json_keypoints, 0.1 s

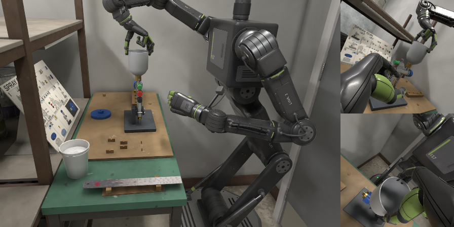R 421 -124 336, 2 -2 -100, -98 -18 -2, 82, tips 15 -1 124, 23 96 125, 6 96 125, -10 43 56, -22 42 51. L 278 63 197, 7 -98 -16, -92 0 -39, 14, tips 16 -26 124, 15 -67 125, 7 -44 73, -10 -40 66, -22 -39 60. Base. Camera 477 998 534, -17 -90 -40, -98 17 4
{"right": {"points": [418.3, -121.6, 456.0, 471.2, -114.8, 337.0, 370.6, -133.3, 335.2], "thumb": [14.6, -1.2, 123.9], "index": [23.4, 96.2, 125.3], "middle": [5.6, 96.1, 124.8], "ring": [-10.1, 43.3, 55.5], "little": [-21.9, 41.6, 50.7]}, "left": {"points": [269.7, 180.8, 216.3, 262.0, 62.6, 190.3, 293.5, 62.6, 203.7], "thumb": [15.6, -26.1, 124.2], "index": [15.2, -67.0, 125.5], "middle": [6.7, -43.7, 73.5], "ring": [-9.8, -40.1, 66.0], "little": [-21.6, -38.9, 59.6]}, "base": [0.0, 0.0, 0.000]}

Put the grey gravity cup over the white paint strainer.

{"right": {"points": [417.1, -122.3, 456.2, 463.9, -116.4, 337.3, 377.2, -132.4, 335.1], "thumb": [15.4, 3.3, 124.4], "index": [22.9, 94.1, 125.8], "middle": [5.6, 93.6, 124.8], "ring": [-10.2, 43.6, 55.3], "little": [-21.2, 40.8, 51.3]}, "left": {"points": [269.5, 180.8, 216.3, 261.9, 62.6, 190.4, 293.3, 62.6, 203.7], "thumb": [15.4, -26.2, 124.2], "index": [15.1, -66.7, 125.5], "middle": [6.6, -44.0, 73.2], "ring": [-9.8, -40.1, 66.2], "little": [-21.4, -38.9, 59.6]}, "base": [-0.3, -0.2, 0.000]}
